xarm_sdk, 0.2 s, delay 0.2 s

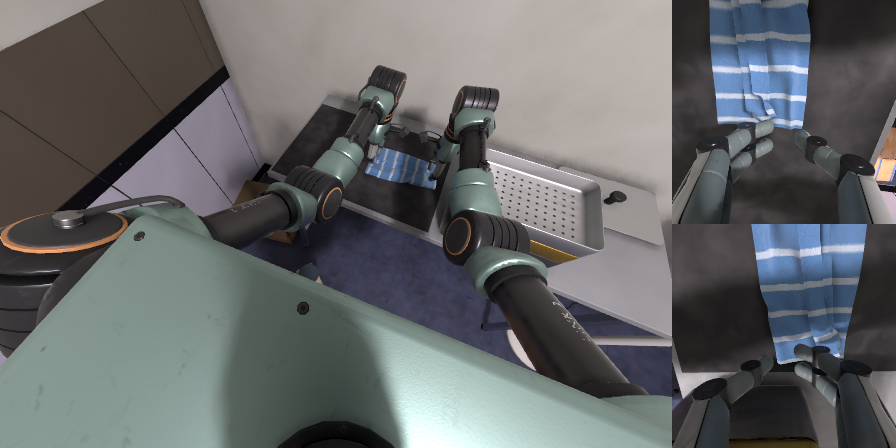R 659 -86 871, 4 0 -100, 100 1 4, 22, tips 0 -20 145, 12 19 146, -12 19 147. L 656 109 874, 7 0 -100, -100 -1 -7, 23, tips 0 20 146, 12 -19 147, -12 -20 147. Base. Camera 115 24 1426, 42 17 -89, 37 -93 0
right.set_servo_cartesian([658.7, -86.1, 871.3, 177.8, -0.1, 90.4])
right.set_gripper_position(151)
right.move_thumb(0.0, -20.4, 145.3)
right.move_index(11.5, 18.8, 146.2)
right.move_middle(-11.5, 19.4, 147.0)
left.set_servo_cartesian([656.0, 109.2, 873.6, -176.1, -0.1, -89.6])
left.set_gripper_position(153)
left.move_thumb(0.0, 20.4, 145.6)
left.move_index(11.5, -19.2, 146.6)
left.move_middle(-11.5, -19.6, 146.9)
base.move(0.0, 0.0, 0.0)

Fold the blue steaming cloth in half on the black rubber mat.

right.set_servo_cartesian([657.3, -94.0, 836.4, 178.6, 0.1, 93.5])
right.move_thumb(0.0, -20.0, 145.8)
right.move_index(11.5, 18.9, 146.2)
right.move_middle(-11.5, 19.3, 147.0)
left.set_servo_cartesian([643.9, 100.2, 836.4, -178.2, -0.1, -86.4])
left.set_gripper_position(156)
left.move_index(11.5, -18.8, 146.5)
left.move_middle(-11.5, -19.6, 146.8)
base.move(0.1, 0.0, 0.0)
